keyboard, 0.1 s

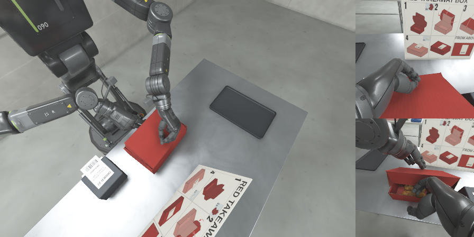R -166 635 356, 34 84 43, 68 10 -73, 41, tips 15 19 124, 23 75 125, 6 76 125, -10 40 66, -22 39 60. L -58 630 249, -39 81 -45, -87 -17 45, 0, tips 12 -45 122, 23 -49 125, 6 -53 126, -10 -42 58, -22 -41 53. Base. Camera 747, 0 87 48, 100 0 0

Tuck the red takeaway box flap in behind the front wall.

-
